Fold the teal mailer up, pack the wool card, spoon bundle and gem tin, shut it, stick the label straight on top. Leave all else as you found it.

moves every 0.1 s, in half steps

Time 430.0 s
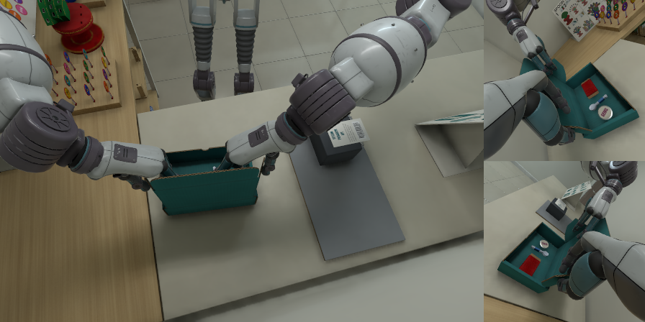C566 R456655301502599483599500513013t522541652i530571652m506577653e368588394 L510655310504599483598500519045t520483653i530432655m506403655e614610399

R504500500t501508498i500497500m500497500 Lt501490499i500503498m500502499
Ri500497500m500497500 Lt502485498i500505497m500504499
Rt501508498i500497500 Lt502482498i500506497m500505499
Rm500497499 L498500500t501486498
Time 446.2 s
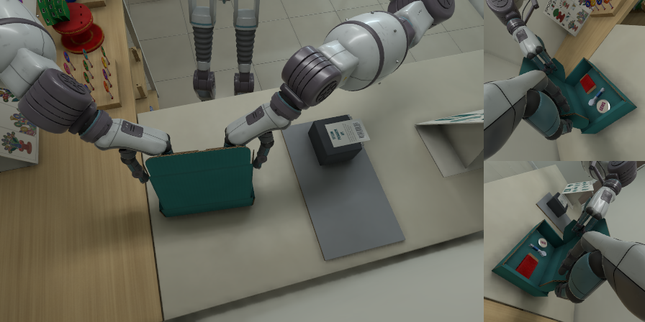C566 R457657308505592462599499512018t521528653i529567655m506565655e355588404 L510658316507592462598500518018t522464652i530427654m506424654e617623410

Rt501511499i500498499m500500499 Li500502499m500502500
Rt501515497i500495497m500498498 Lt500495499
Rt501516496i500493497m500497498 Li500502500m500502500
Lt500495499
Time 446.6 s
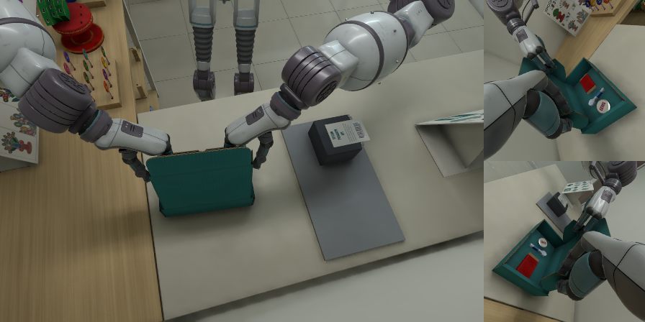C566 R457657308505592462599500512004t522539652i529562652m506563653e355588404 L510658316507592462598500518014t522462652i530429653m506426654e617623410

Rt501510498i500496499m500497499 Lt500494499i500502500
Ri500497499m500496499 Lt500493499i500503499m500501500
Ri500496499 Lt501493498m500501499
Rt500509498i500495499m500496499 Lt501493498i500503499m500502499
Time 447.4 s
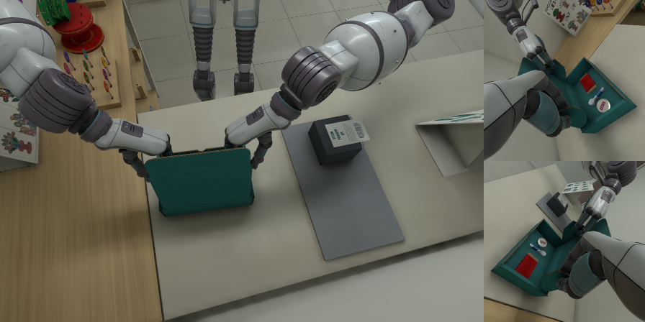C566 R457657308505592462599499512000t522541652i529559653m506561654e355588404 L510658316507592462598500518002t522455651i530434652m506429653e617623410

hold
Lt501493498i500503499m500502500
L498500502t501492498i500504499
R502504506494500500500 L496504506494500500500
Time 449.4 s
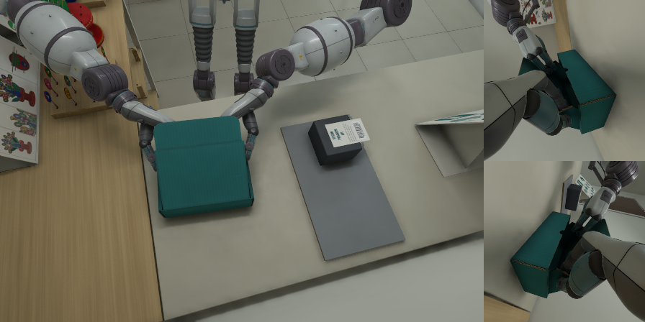C566 R455676323514535407599497514000t522540653i529559653m506559653e342624442 L507676331515535407599503517000t522455652i530436654m506435653e618654449

R498522506 L498522506482500498500
L498508502
hold
R502504500
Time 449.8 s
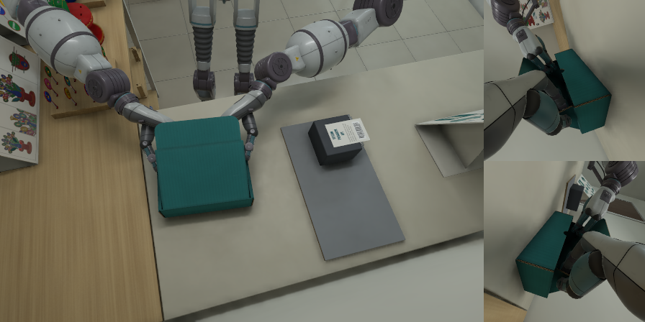C566 R455678324514531406599496514000t522541653i529559653m506559654e344630447 L507678332515530406599503516000t522455652i530436654m506435653e615658455

hold
hold
R498500500t500508498i500496499 L502502502t501493498i500504498m500500499
R496500502500500502500t500502500i500499500m500499500 L502502502502500498500t500498500i500501500m500500499
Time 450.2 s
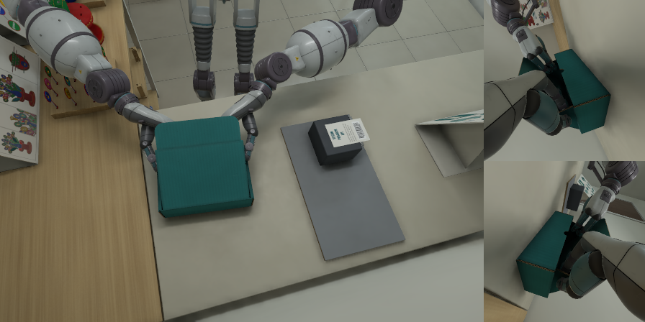C566 R455678324514530406599496514000t522540653i529560654m506560654e344631447 L508678332515530406599503517000t522455652i530436653m506434653e615659455

R494500502t500499500i500500499m500501500 L504502502t500501500i500499500m500499500
R494500500502500502500i500501500 L502500502502500500500
R492500500t500500499i500502500m500501499 L504502502502500500500t501501500i500499500
R492500500i500502500m500501499 L504500502i500499500m500499500
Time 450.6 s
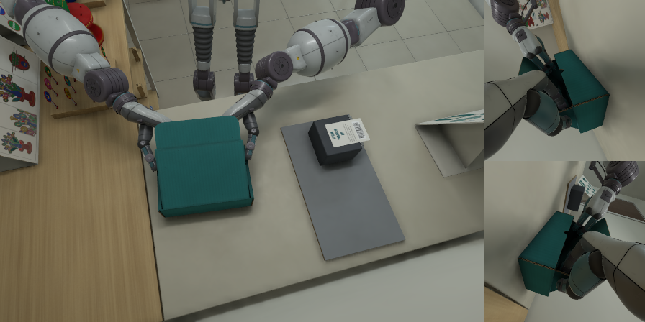C566 R454678324514531406599498514003t522539652i529561653m506562654e343629447 L508678332515531406599502516002t522457653i530434654m506433653e616657455

R492500500502500502500t500497500i500505500m500503500 L506500502502500500500t500504500i500496500m500496500
R490500500t500493500i500513500m500511500 L506500502502500500500t500508500i500487500m500489500
R490498500t500491501i500515499m500515500 Lt499509500i500483500m500487500
R492502502i500516501m500519499 L502500502502502498500i500488500m500489500
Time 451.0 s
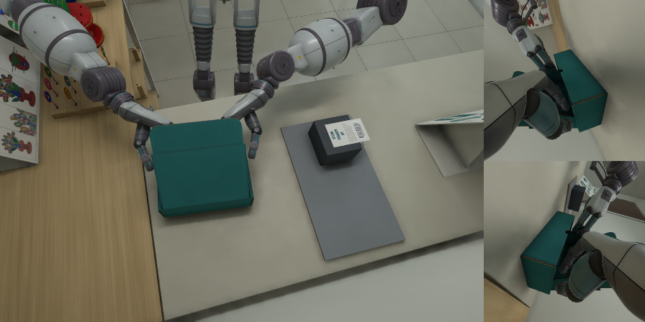C566 R452678324514532406599498514023t522532653i529575653m506575654e342627447 L509678333515532406599502516023t521464653i530420654m506421654e617657455

Rt500498501i501509502m500510500 L502500500t500502501i500496501m500496501
Rt500501500m500503500 Li500501501
Rt500502500
Rt500503500i500499500 Lt500499500
Rt500503500
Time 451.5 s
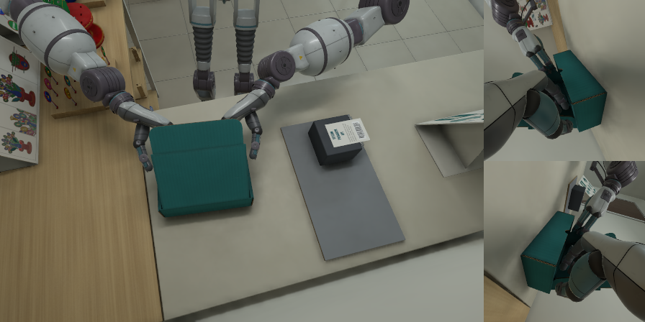C566 R452678324514532406599498514029t522532653i530581655m506581654e341627447 L509678333515532406599501516026t522465654i530419655m506419654e618655454

Rt500503500
L500500502
R500500502 L500498502
hold
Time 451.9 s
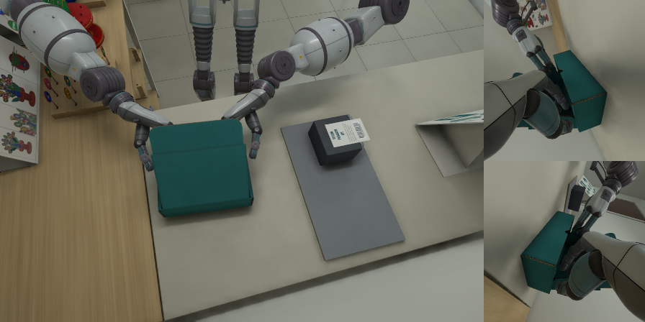C566 R452678324514532406599498514026t522535653i530581655m506581654e341627447 L509678333515532406599501516025t522465653i530419655m506419654e618655454

hold
hold
R496480526504498502500 L496480526504500500500
R491458550508498504500 L489458552508500500500
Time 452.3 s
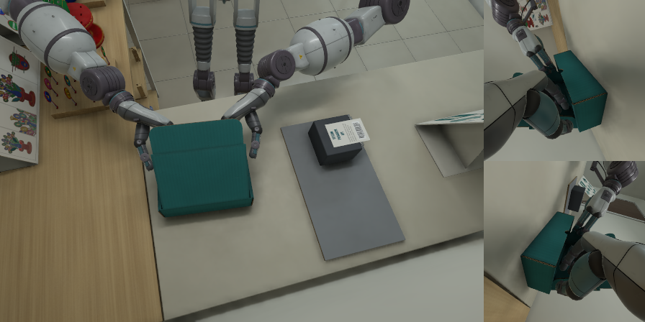C566 R452677326514533407599499514026t522535653i530580655m506581654e340625448 L509677334515533407599501516025t522465653i530419655m506419654e619655454

R485442564510498504500 L487442566510502500500
R485450564512500502500 L491448564510500500500
R472460536520506498500 L515446544510492512500
R458474505530512494500 L540444525510484522500
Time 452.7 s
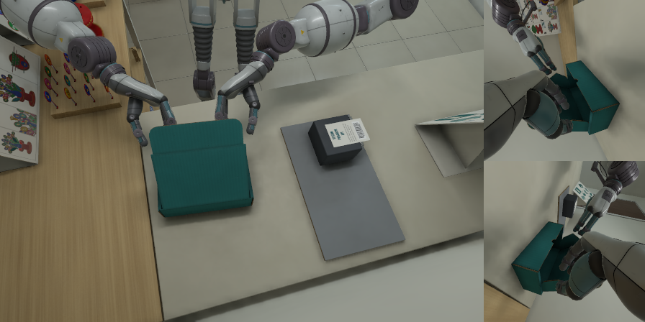C566 R449667337513539409599500514026t522535653i530580655m506581654e332612452 L507667346514538409599501515025t521465653i530419655m506419654e624651455

R448478487534514492500 L552440511510480530500
R448480487536516492500e480416480 L548434507510478530500
R446480487536516492500e484426484 L536428504508478530500
R448480483536516490500e490432482 L520422502508478530500
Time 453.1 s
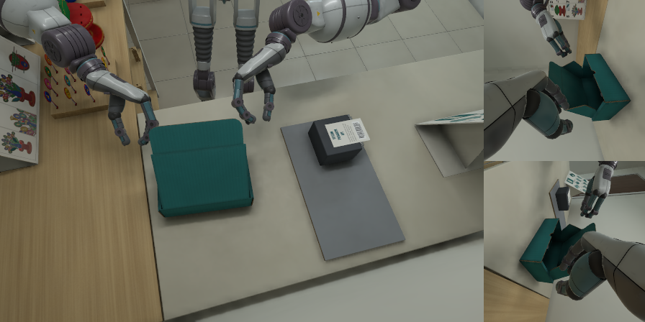C566 R437663335505562421600492501026t522535653i530580655m506581654e328596448 L517653349518549415592522531025t521465653i530419655m506419654e628649461

R450480475536516490500e496438476 L508418498508478530500
R458478465536516492500t500498500i500502500m500502500e502448470 L500416492508478528500
R469482456536516492500t500495500i500506500m500505500 L486424488510478528500
R477480448536516492500t500492500i500509500m500508500 L470428484510478530500t500501500i500499500m500499500
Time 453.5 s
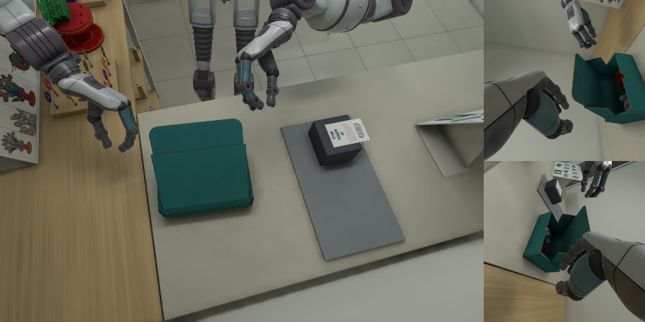C566 R428660330501579438598488487030t522533653i530583655m506583654e328586443 L518637348519558420580538546025t521465653i530419655m506419654e620655457

R485484444536516490500t500490500i500511500m500510501 L450444481508478530500t500505500i500495500m500495500
R493486440536516490500t500489500i500511500m500511501 L434462477508478530500t500508500i500492500m500492500e369570444
R501490438534516492500t500488500i500511500m500511500e533494430 L424476475508478528500t500510500i500490500m500490500e357566450
R507490438534516492500t500488500i500511500m500511500 L420482475508478528500t500511500i500489500m500489500e353558460
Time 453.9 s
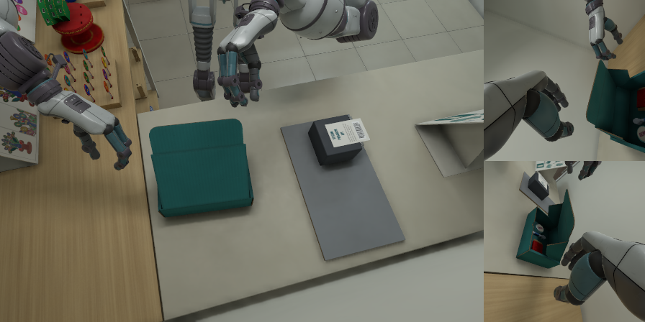C566 R426658319501592460596487473055t522520653i530596655m506596655e333585431 L506629344517566427562550560040t521472654i530412655m506412654e596668445

R513492438534516492500t500491500m500508500 L422484475508478530500t500510500i500491500m500490500e350548470
R517498442534518492500m500505500 L424488475508478530500e356538478
R521500442534518492500 L422492475508478528500e360530482
R523496440534516492500 L422494473508478528500e384510472
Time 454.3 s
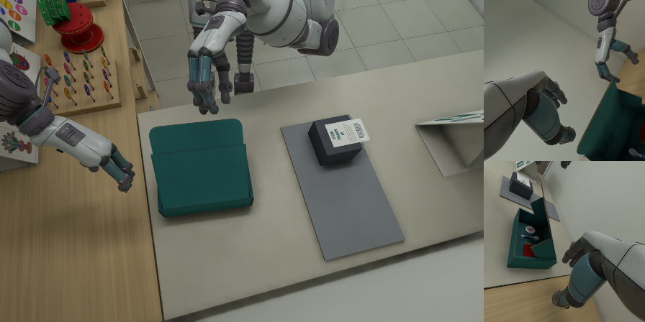C566 R430657307503599484591491459072t521512653i530604655m506604655e343584416 L490626338513573433540557571059t521482654i530403655m506402655e566676439

R525502442534516492500 L422502473508478530500e421494459
R527506444532516494500 L424504471508478530500e447482447
R529508448532516494500 L426508471508480530500e457476443
R533512452534516492500 L426512473508480528500e463470442
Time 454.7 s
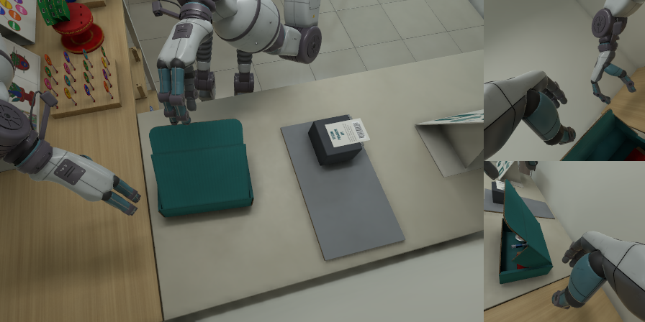C566 R435658297507599508586498448072t521512653i530604655m506604655e357585402 L474627333507579439516559579059t521482654i530403655m506402655e552673429

R537520462534516492500 L420518471508484524500e473462434
R540526473532516492500 L420516471506486520500e469462438
R542530483532516494500 L446510479e474478464
R542540493532516494500 Le488494490
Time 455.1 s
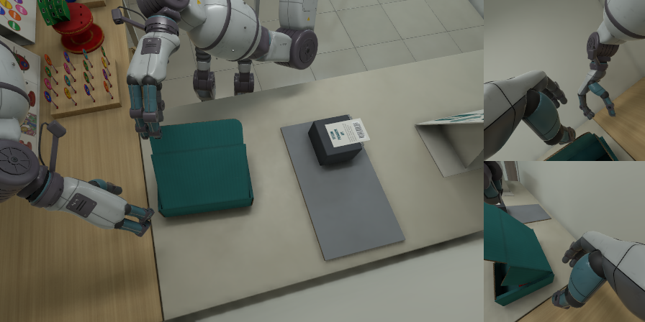C566 R444663292515594531579507439072t521512653i530604655m506604655e372589391 L460630327502582443499557582059t521482654i530403655m506402655e546667418

R546552501524514494500
R546568507516508496500
R534590508508504498500 L500500502
R514598508e528548498
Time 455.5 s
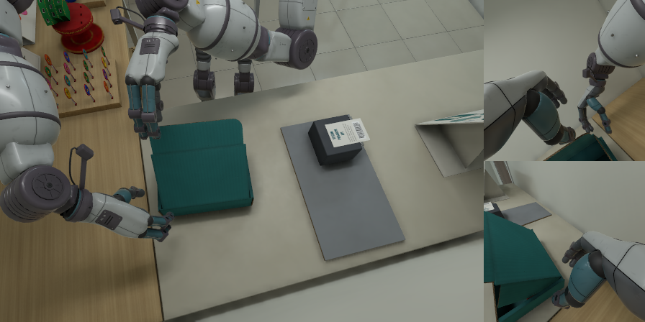C566 R453676294520589542575514436072t521512653i530604655m506604655e383598387 L460630327501582443500557582059t521482654i530403655m506402655e546667418

R500568506
R500526502
hold
L502500502500500502500
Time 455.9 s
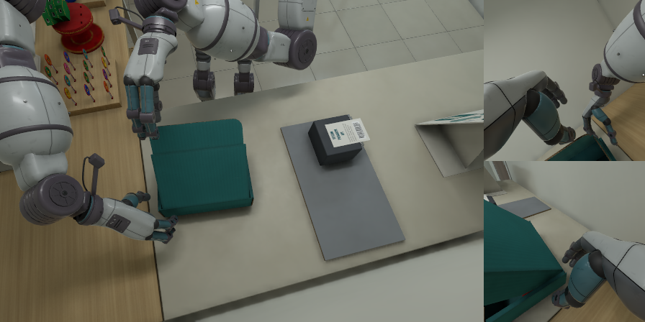C566 R453685294520589542575514435072t521512653i530604655m506604655e384601387 L459630327501582443500558582059t521482654i530403655m506402655e546667418

R500502502
hold
hold
hold
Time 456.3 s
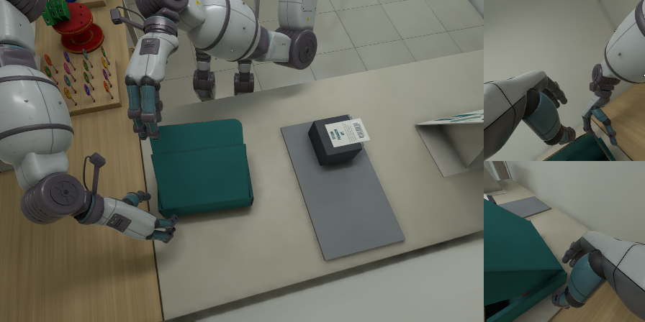C566 R453685295520589542575514435072t521512653i530604655m506604655e384601387 L459630327501582443499557582059t521482654i530403655m506402655e546667418

R500500508 L504510500
R500500516 L508518498
R500502520 L508522494
R500500518 L504516490
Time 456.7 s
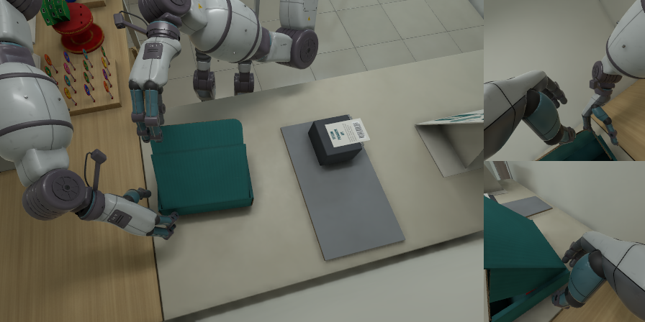C566 R453685297520589542575514435072t521512653i530604655m506604655e381601389 L460633327501582443499557582059t521482654i530403655m506402655e547668420

R498500512
hold
hold
Ri501496500 Lt501499500
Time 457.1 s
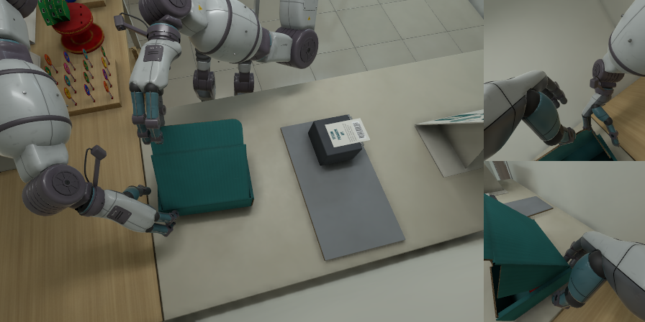C566 R452685298520589541575513435074t521512653i529607655m506604655e380601390 L460633326501582443499557582060t521483653i530403655m506402655e547668420

Ri501495500 L500506496
L500514502
Ri501495500 L500522508t501498500
Ri501494500 L500526512
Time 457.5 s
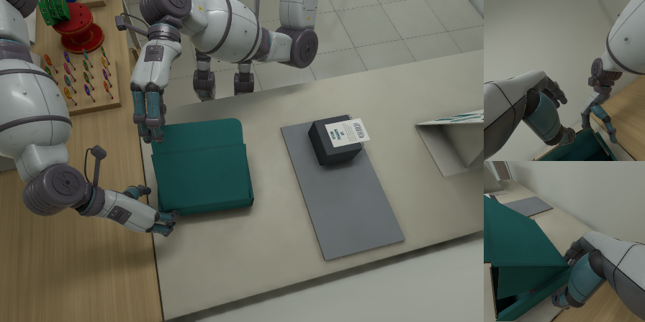C566 R452685298520589541575513435074t521511653i529607654m506604655e380601390 L460635328501582443499557582060t521483653i530403655m506402655e547669421

L500528512
Ri502493500 L498530510e516508516
L498530510
Ri502493500 L500530508
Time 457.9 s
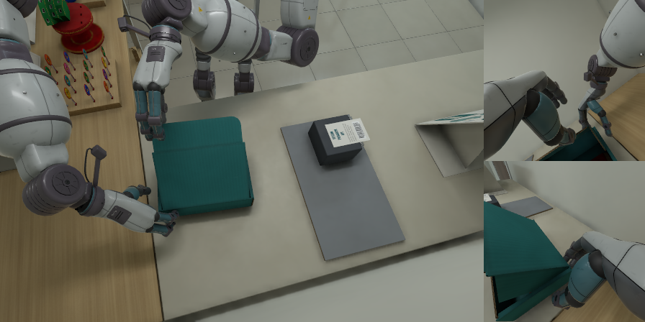C566 R452685298520589541575513435074t521511653i530606654m506604655e380601390 L460639332501583444499556583061t521484653i530403655m506402655e549670424

Ri501492500 L500534506t501497500
Ri501492500 L500534504t501496500
L500534502t501494500
Ri501491500 L502536500t501492500
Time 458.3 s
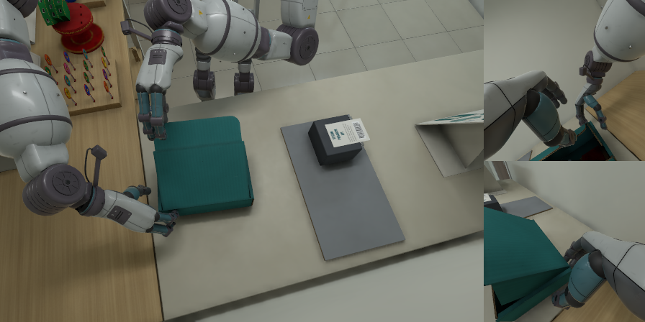C566 R452685298520589541574513435074t521511653i530606654m506604655e380601390 L459644334501583444499556583064t521487653i530403655m506402655e549673428

L502538496
Ri502490500 L502546492t501490500e522508514
Ri502489500 L502550490t501489500e524508514
Ri502487500 L504556484t500487499e524508516
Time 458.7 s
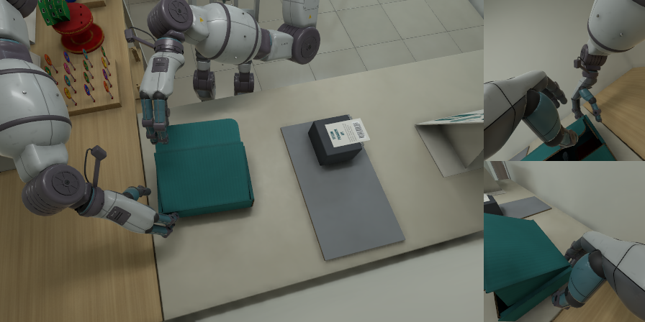C566 R452685298520589541574513434076t521511653i529610654m506604655e380601390 L459652335500583445499555583066t523489653i530403655m506402655e551674431

Ri503485500 L506554478t499484499e522506516
Ri503483500 L506554474t499483499e522504512
L504548476t499486499
L504542474
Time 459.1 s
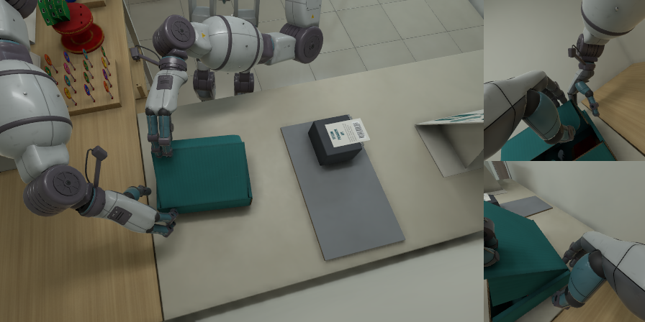C566 R452685298520589541574514435070t521511653i531599655m506604655e379601390 L460662331501582443499557582055t522477653i530401655m506402655e554675433

L504536474t499494499
Ri500496500 L504526480t499496500
Ri500498500 Lt500498500
Ri500499500 Lt500501500
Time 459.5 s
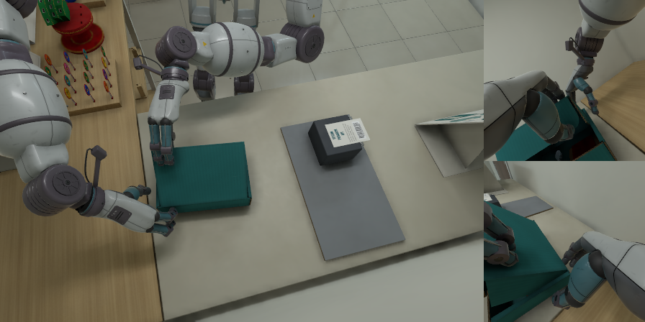C566 R452685298520589541575514435069t521511653i531598655m506604655e379601390 L460665328501582443499557582052t522474653i530401655m506402655e555675434

Ri500501500 Lt499502500i500502499
Ri500502500 L502502498t499504500
Ri500503500 L508494488498502506500t499504501
Ri500503500 L516488480496504514500t499502501i500503500m500502500
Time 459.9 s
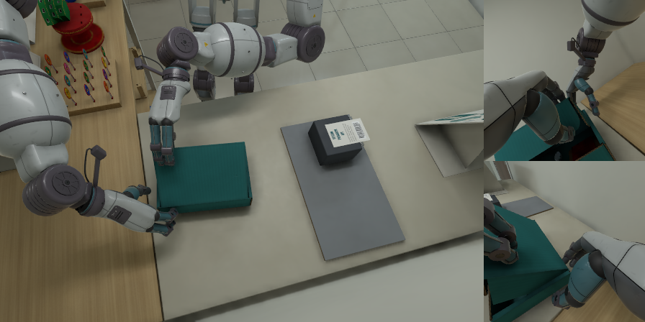C566 R452685299520589542575513435071t521511653i530602655m506604655e379601390 L461664327498581442498558581057t521480653i530403654m506402655e556675434

Ri500503500 L520496484496502516500t500501501
L518508494494500512500t500499500i500501501
Ri500501500 L510520502494500506500i500502501m500504500e522504516
L504526506494500502500t500496499i500501500m500501500
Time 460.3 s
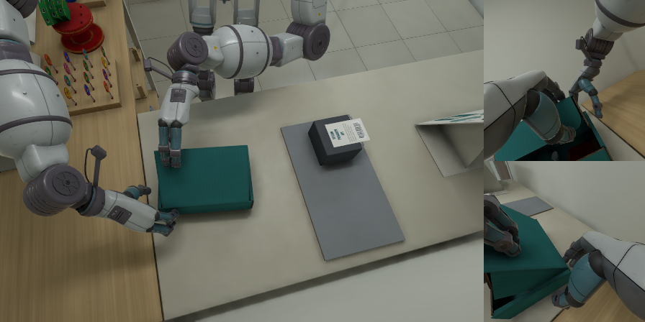C566 R452685299520589542575513435073t521512653i530605654m506604655e380601390 L464666326492579439495560579054t522480653i530405655m506405654e561676437

L500528506494502500500t500494499i500503499m500501499
Ri500499500 L500532508
L500538510t500494500i500504500m500502500
L500540512
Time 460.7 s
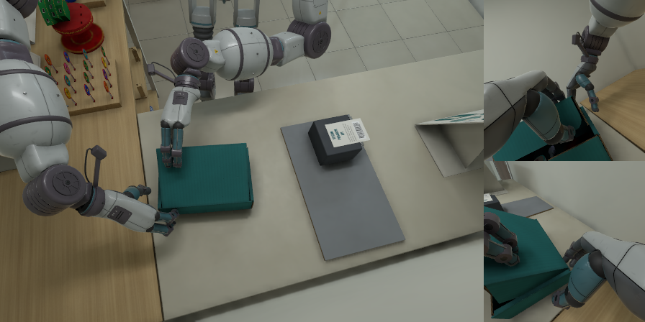C566 R452685299520589542575514435073t521511653i530605654m506604655e380601390 L464672328492578438496562578052t522478653i530406654m506405654e562677440

L498530508
Lm500502500
Ri500499500 L500506498500500500500
hold
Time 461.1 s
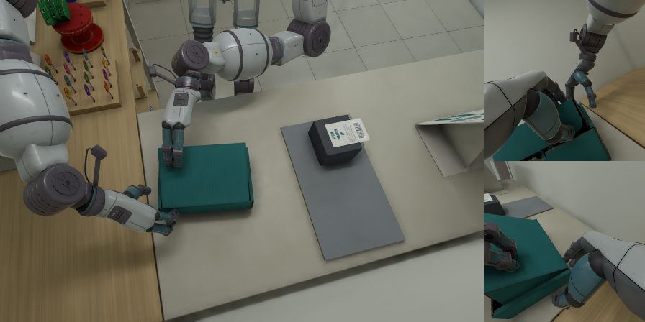C566 R452685299520589542575514435073t521511653i530605654m506604655e380601390 L463674329492577437496563578050t522477653i530407655m506406654e563678443

hold
hold
L514504498512504500500e520492488
L526502500524508502500e532486480
L526500502534506504500t500494499i500504499m500503499e522484474
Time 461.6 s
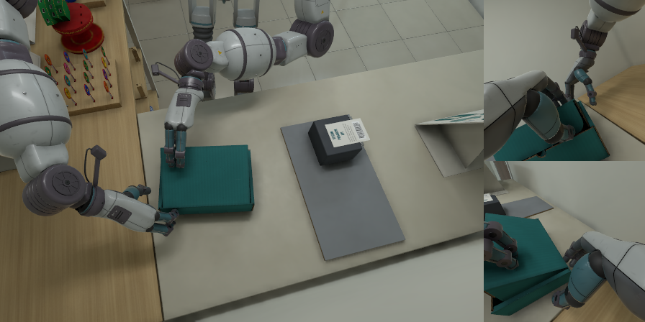C566 R452685299520589542575513435073t521511653i530605654m506604655e380601390 L465674330490581443497557582050t521477653i530407655m506405654e566677441

Ri500498501 L516504504538502503500e498486472
L508502506540500501500e484488468
Ri500499500 L506504506540498499500m500503500e478488466
Ri500500499 L506508506540498501500
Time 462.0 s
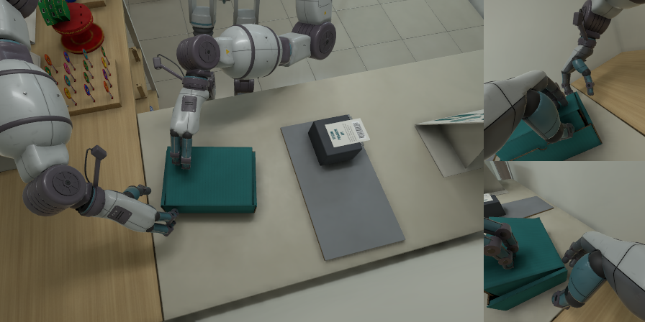C566 R452685299520589542575514435072t521511653i530604655m506604655e380601390 L468675332488592463497537593044t522473653i530411654m506406654e565674435

R500496498 L506508502540498501500
R500470496500506500500i500501500 L506512502540500503500t500498500i500501500m500504500
R500442494500512500500 L506512500538500503500t500504501i500498501m500503500e476486466
R498414492e468448504 L504512500538498503500m500503500e489476456
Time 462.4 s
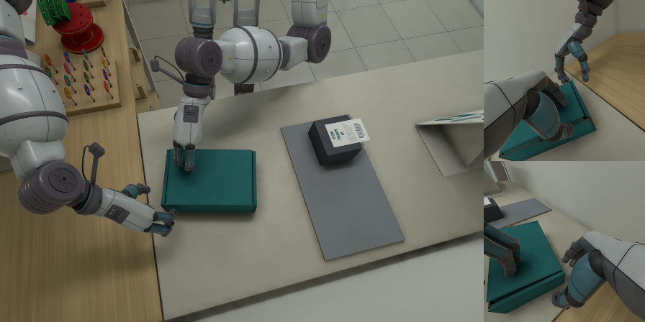C566 R453679298521589541572514432073t521511653i530604655m506604655e377598390 L469678333486599492496507600041t522471653i530411654m506408654e560672429

R500412496 L502512500536498502500e499470448
R500438496 L502508498524500500500e502476464
R500478498 Lm499501501e500490484
L500504500504500500500
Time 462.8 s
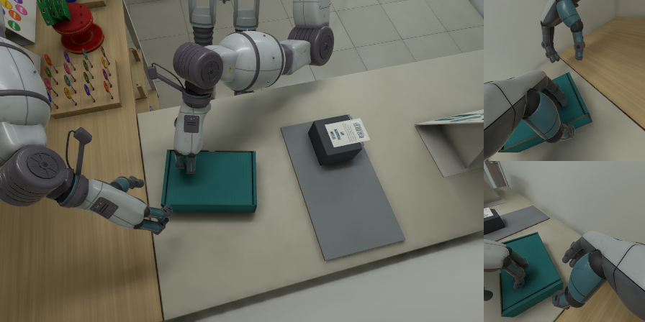C566 R452667297522589540572514431073t521511653i530604655m506604655e374591390 L469679334485598509496491599045t522475653i530409655m506410654e560668422

R500500500500500500500
hold
R500494500t500502500i500498500m500498500 L500496500
R492466506494500504500t500505500i500495500m500495500 L502458500m500499501e500486480
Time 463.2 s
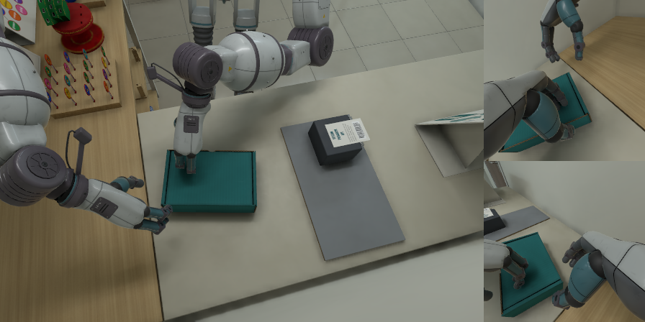C566 R452667297522589540572514431072t521512653i530604655m506604655e374591390 L469679334485598509496490599045t522475653i530409655m505410655e560668421

R482434512488500508500t500508500i500492500m500491500 L506414502498500502500e521460450
R470424518478500512500t500510500i500490500m500489500 L530396506492506502500m500499500e553454455
R466446528472498516500t500511500i500489500m500489500 L560420515486512502500t500498500i500502500m500501499e578470487
R464464534468498520500t500510500i500489500m500489500 L590458521480518504500
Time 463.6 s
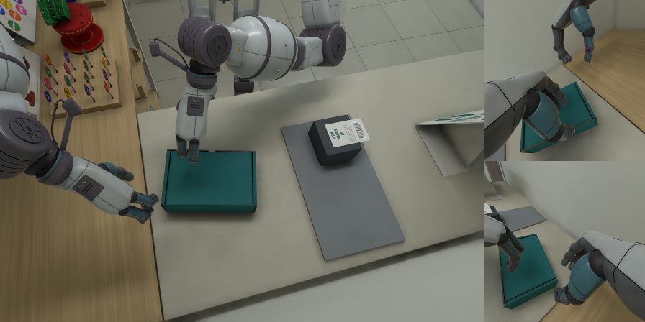C566 R447655300514595528571509430050t522522653i530593655m506592655e363581396 L475662335484599505500495600045t522475653i530409655m505409655e569661415

R466456530466498520500t500509500i500489500m500489500 L606478519474524506500
R464458528466498518500t500510500i500489500m500489500 L616492522472526506500
R466464528468498518500t500510500i500489500m500489500 L616498522470526506500
R476478518480498512500t500511500i500494500m500494500 L614498524470526508500e659466604
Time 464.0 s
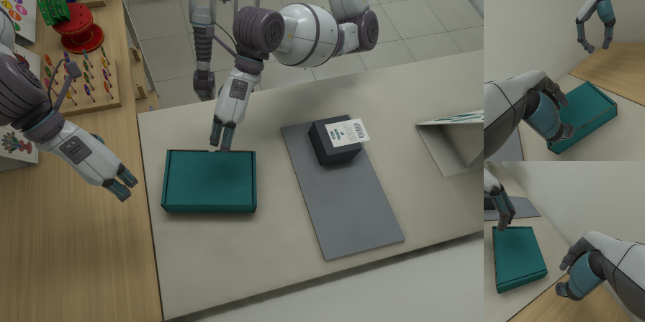C566 R439647304502600503571501429025t522534654i530579655m506579655e350572407 L497659339481598489516515598042t522473653i530411655m505410654e597660431

R490490508t500504500i500495500m500496500 L614498524470528508500
Rt500504500 L616500520470528508500
Rt500502499i500497499m500498499 L616502520470528508500
Rt500506498i500495498m500497498 L616500522470526508500
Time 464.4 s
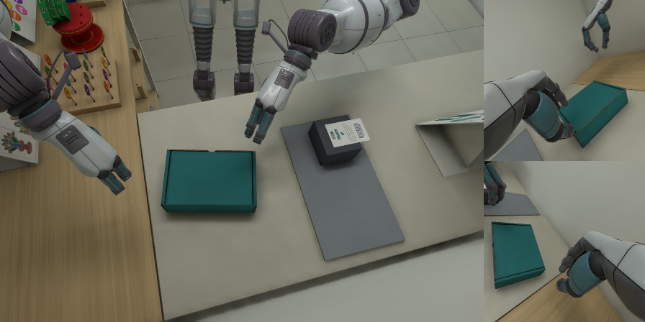C566 R437646305500600500571500430014t522540653i530574655m506575655e348571409 L519659344474593473534535587042t522473653i530411655m505410654e627647454

Rt500501500i500501500m500500499 L614498522470526506500
Ri500502501m500501501 L608498521472526506500
L604500517472524508500
L600502515474524508500
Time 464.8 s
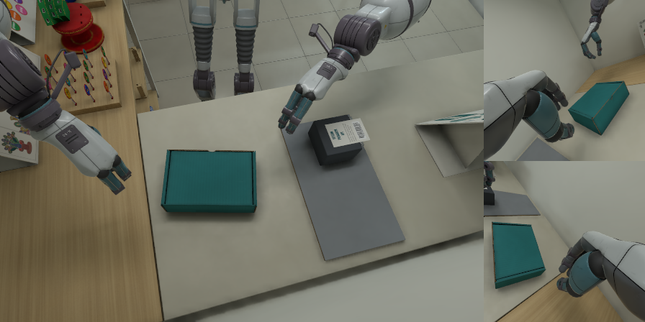C566 R437645305500600500571500430013t522541653i530575655m506575655e348571409 L540657348465585460547553571042t522473653i530411655m505410654e650620471

L598502513474522506500
L600498513474522506500
L606502517474524506500
L616500520472526506500
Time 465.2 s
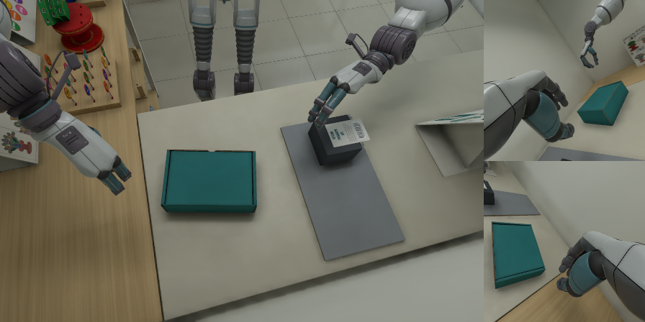C566 R437646305500600500571500430013t522541653i530575655m506575655e348571409 L560657351455575451554566551042t522473653i530411655m505410654e660588473

L618504524470528506500
L616504522470528506500
L616504520470528506500
L616504520476526504500
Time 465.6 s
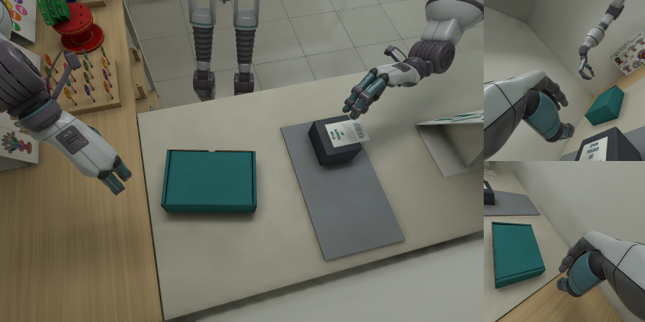C566 R437646305500600500571500430013t522541653i530575655m506575655e348571409 L583656355443562445559577525042t522473653i530411655m505410654e661579474

L616504520484518502500
L608512517
L592540515
L564572511
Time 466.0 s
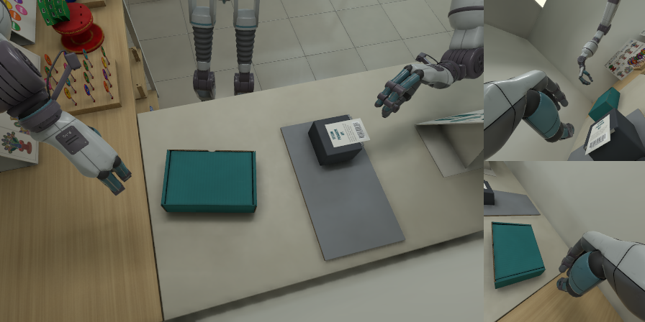C566 R437646305500600500571500430013t522541653i530575655m506575655e348571409 L604659359439557446560578515042t522473653i530411655m505410654e662578475

L524602504
L496598498
L488562498
hold
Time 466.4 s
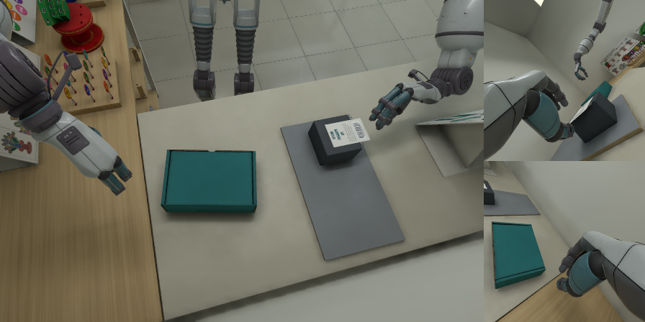C566 R438646305500600500571500430013t522541653i530575655m506575655e348571409 L607676360438557446560579515042t522473653i530411655m505410654e659593473

hold
hold
hold
hold
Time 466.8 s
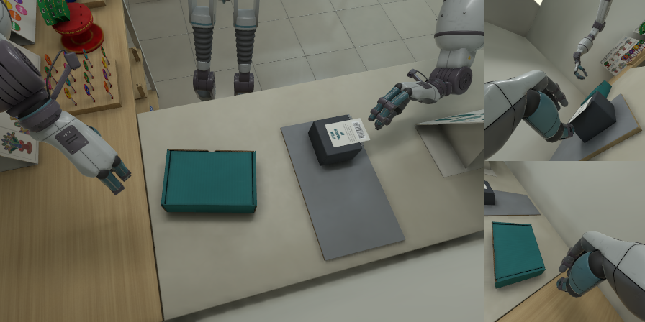C566 R437646305500600500571500430013t522541653i530575655m506575655e348571409 L606676360439557446560578515042t522473653i530411655m505410654e659593473

R500502498 L502502498
R500502498
L502500500
hold
hold
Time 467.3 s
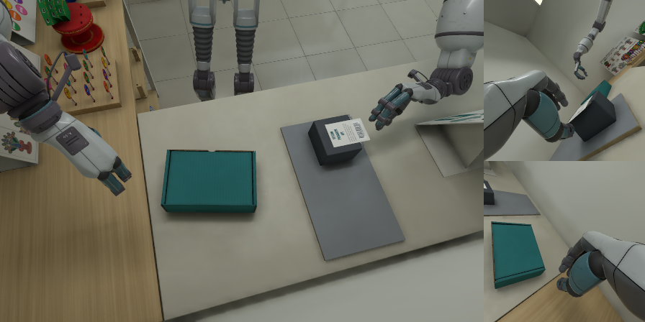C566 R437646305500600500571500430013t522541653i530575655m506575655e349571409 L607676360439557446560578515042t522473653i530411655m505410654e659593473

L484512498
L468522498
L460526495
L466520496
